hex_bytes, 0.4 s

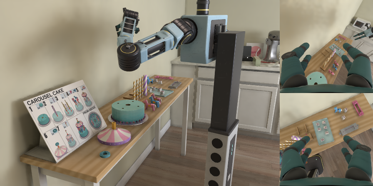R 235 240 1982, -34 86 37, 74 0 67, 84, tips 19 -49 131, 19 51 132, -19 51 132, -19 -51 132. L -74 95 1529, -13 35 93, 96 -19 20, 84, tips 19 49 131, 19 -51 131, -19 -51 131, -19 51 131. Base. Camera 1483, 0 29 96, 100 0 0

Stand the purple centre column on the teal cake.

8008008008008008008B48008A68008007688008007688008008978003F66E79947E853E8EB8AF80075A80180089A80080089A800800766800800800800
